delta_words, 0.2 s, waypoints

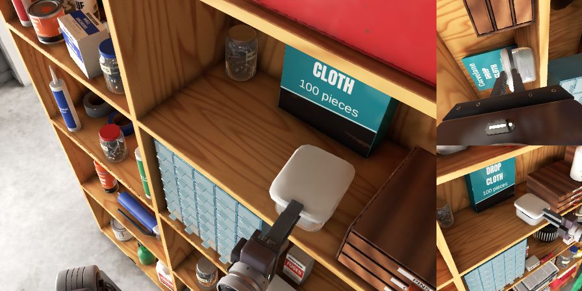R 122 656 393, 56 5 82, -3 100 -4, 17. Camera 2027, -1 77 64, 100 2 0

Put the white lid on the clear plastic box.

R right 1 down 7 away 2 tipaway 0 close 17
